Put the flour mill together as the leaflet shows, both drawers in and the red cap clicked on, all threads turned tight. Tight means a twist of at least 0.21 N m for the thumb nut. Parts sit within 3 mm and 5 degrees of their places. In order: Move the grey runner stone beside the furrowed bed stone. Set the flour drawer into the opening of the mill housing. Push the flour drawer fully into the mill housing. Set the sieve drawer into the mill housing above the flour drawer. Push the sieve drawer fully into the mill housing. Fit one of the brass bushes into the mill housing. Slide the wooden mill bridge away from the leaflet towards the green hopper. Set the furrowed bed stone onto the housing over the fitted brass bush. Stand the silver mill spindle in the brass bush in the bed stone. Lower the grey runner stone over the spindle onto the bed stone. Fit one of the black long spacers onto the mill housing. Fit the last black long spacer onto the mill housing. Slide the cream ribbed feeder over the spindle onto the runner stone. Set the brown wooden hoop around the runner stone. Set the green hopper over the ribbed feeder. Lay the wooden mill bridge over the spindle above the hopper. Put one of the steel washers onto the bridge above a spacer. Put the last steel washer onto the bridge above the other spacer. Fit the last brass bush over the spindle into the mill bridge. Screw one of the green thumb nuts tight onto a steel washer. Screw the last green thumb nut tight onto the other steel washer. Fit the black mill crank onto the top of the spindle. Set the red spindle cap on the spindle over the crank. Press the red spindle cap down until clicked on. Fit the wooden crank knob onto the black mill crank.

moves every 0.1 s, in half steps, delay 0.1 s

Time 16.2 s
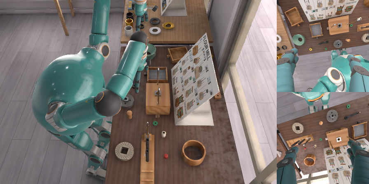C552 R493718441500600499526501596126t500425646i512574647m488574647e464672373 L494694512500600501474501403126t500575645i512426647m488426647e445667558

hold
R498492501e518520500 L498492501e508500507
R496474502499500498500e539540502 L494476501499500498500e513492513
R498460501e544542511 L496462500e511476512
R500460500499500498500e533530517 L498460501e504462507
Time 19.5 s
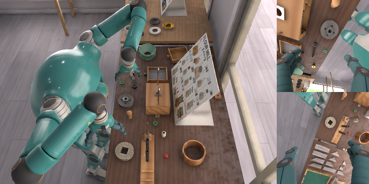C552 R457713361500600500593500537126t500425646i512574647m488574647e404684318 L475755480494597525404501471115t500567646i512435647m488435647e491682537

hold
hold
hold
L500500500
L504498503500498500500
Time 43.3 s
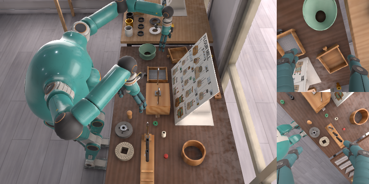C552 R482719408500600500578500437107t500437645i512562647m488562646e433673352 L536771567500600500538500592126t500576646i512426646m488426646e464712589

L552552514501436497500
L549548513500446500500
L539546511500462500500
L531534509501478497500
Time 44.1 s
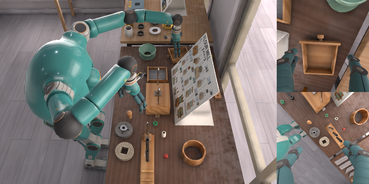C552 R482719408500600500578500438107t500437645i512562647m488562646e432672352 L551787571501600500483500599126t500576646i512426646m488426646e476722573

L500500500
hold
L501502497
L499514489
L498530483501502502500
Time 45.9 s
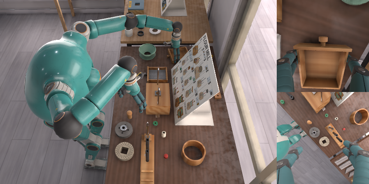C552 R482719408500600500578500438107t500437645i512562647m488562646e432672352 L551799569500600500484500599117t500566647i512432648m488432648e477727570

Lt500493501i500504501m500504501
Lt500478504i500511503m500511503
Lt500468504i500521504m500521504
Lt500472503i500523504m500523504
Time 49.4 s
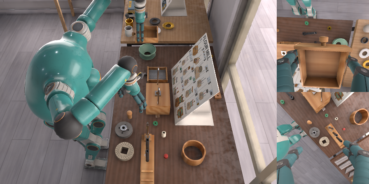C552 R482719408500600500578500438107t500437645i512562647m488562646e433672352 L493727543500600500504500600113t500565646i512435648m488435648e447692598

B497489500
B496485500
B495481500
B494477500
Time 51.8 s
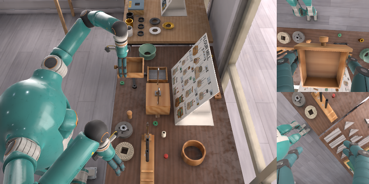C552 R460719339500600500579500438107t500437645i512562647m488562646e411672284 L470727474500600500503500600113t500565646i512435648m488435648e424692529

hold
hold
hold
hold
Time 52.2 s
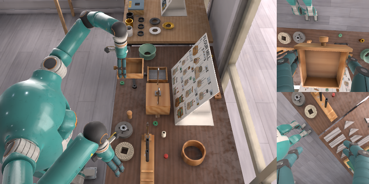C552 R460719339500600500578500438107t500437645i512562647m488562646e411672282 L470727473500600500503500600113t500565646i512435648m488435648e424692528

hold
L498518505
L496542513
L492568520
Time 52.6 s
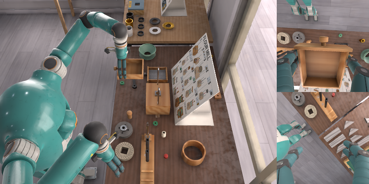C552 R460719338500600500578500438107t500437645i512562647m488562646e411672282 L470730474500600500503500600113t500565646i512435648m488435648e423693528

L489586523
L489598519
L490602512
L492604502
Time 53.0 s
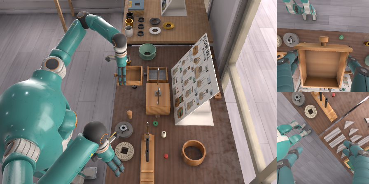C552 R460719338500600500578500438107t500437645i512562647m488562646e411672282 L468750478500600500504500600113t500565646i512435648m488435648e417697532

L494604492
L496604484
L499600480500498500500e528532493
L506588477e536534486
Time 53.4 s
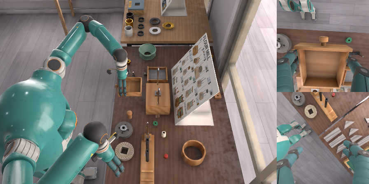C552 R460719338500600500578500438107t500437645i512562647m488562646e411672282 L467773476500600500504500600113t500565646i512435648m488435648e418703533

L515570477e534536487
L519548484e526528489
L516530492e518516491
L510514497
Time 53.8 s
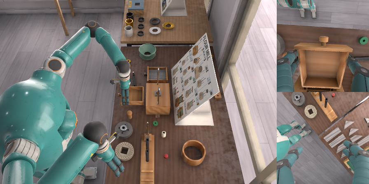C552 R460719338500600500578499438107t500437645i512562647m488562646e410672282 L470787472500600500503500600113t500565646i512435648m488435648e426710531

hold
hold
hold
hold
L503514496501502497500
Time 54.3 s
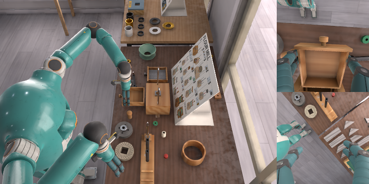C552 R460719338500600500578500438107t500437645i512562647m488562646e411672282 L471788472500600500503500600113t500565646i512435648m488435648e427711530

L504530494
L504538491501502497500
L507532492500500496500
L509518495
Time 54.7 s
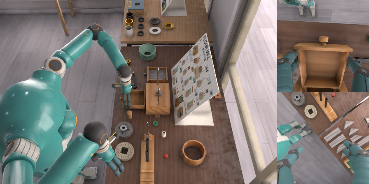C552 R460719338500600500578500438107t500437645i512562647m488562646e411672282 L472794471502600501504499600113t500565646i512435648m488435648e428714529

L513506498
L515500499
L515498499
L515498499
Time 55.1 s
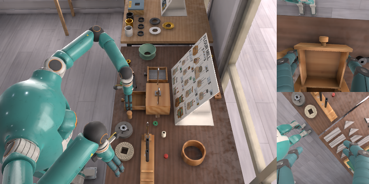C552 R460719338500600500578500438107t500437645i512562647m488562646e411672282 L475796470503600500504500600113t500565646i512435648m488435648e430716528

L513498500
hold
hold
L500500500
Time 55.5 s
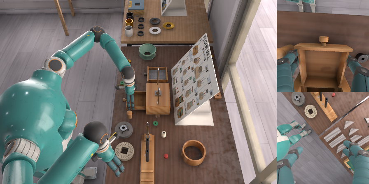C552 R460719338500600500578500438107t500437645i512562647m488562646e411672282 L477796470503600500504500600113t500565646i512435648m488435648e431717527

hold
L503500501
L518500500
L533500499
L546498497
L548498498
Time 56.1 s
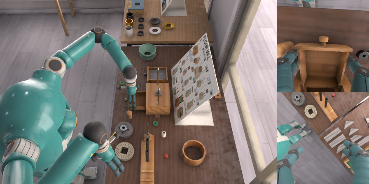C552 R460719338500600500578500438107t500437645i512562647m488562646e411672282 L480796470503600500504500600113t500565646i512435648m488435648e433718526

L546500497
L539500498
L526498498
L515498499
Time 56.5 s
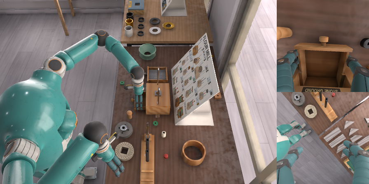C552 R460719338500600500578500438107t500437645i512562647m488562646e411672282 L489796469502600500504500600113t500565646i512435648m488435648e438720522

L506500499
L503500501
hold
hold
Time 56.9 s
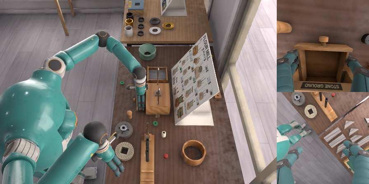C552 R460719338500600500578500438107t500437645i512562647m488562646e411672282 L492796469503600500504500600113t500565646i512435648m488435648e439720521

Lt500482503i500515503m500514503
Lt500494501i500505501m500505501
Lt500501500i500499500m500499500
Lt500502500i500498500m500498500
Lt500503500i500497500m500497500
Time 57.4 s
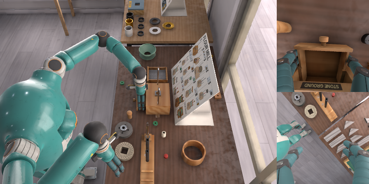C552 R460719338500600500578500438107t500437645i512562647m488562646e411672282 L492796469503600500504500600117t500567646i512434647m488434647e439720521

Lt500503500i500496500m500496500
Lt500505500
Li500498500
Lt500502500i500499500m500499500
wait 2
Li500499500
hold
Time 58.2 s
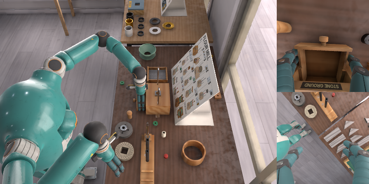C552 R460719338500600500578500438107t500437645i512562647m488562646e411672282 L492796469503600500504500600126t500573646i512429647m488429647e439720521

hold
L500478500e500482500
L496460500500502500500t500496500i500503500m500503500
L475466499501506502500t500489500i500511500m500510500
L453488499502510504500t500492500i500506500m500505500
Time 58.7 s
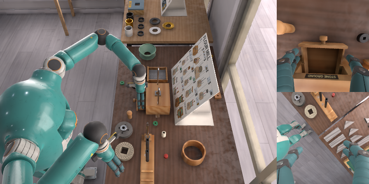C552 R460719338500600500578500438107t500437645i512562647m488562646e410672282 L491790469503600500505499600124t500571646i512430647m488431647e438717521

L443496502502510504500t500494502i500504501m500504501
L445502503500510504500t500502499i500501499m500500499
L462516501499508503500t500500499i500503499m500502499
L485526501t500499499i500502499
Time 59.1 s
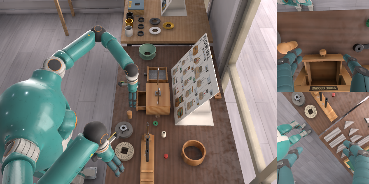C552 R460719338500600500578500438107t500437645i512562647m488562646e411672282 L480790470501600501512499599111t500565646i512437647m488437648e433715525

L504528500t500496500i500502500m500502500
L520524499t500485502i500511502m500511502
L535514498t500498500i500502500m500502500
L544504498t500493501i500507501m500507501
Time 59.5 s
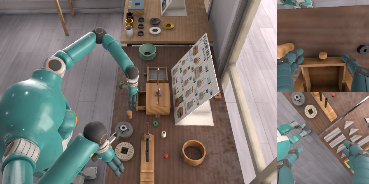C552 R460719338500600500578500438107t500437645i512562647m488562646e410672282 L482796470500600501513499599097t500556647i512443648m488442648e434717525

L546500497t500507499i500495499m500495499
L541500497m500496499
L531500500
L522500500t500503499
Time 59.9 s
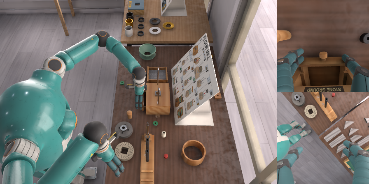C552 R460719338500600500578500438107t500437645i512562647m488562646e410672282 L491796469500600501513499599104t500561646i512440647m488440647e439720521

L518500500
L515500499
hold
L504498500t500500499
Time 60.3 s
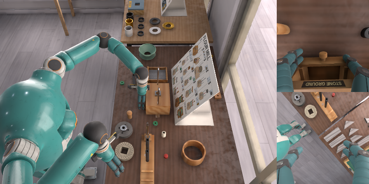C552 R460719338500600500578500438107t500437645i512562647m488562646e410672282 L494796469500600501513499599106t500562646i512439647m488439647e441721519

hold
hold
L489486501
L475470504t500505501i500496500m500496500
L471446513t500513501i500487500m500487500e476460523
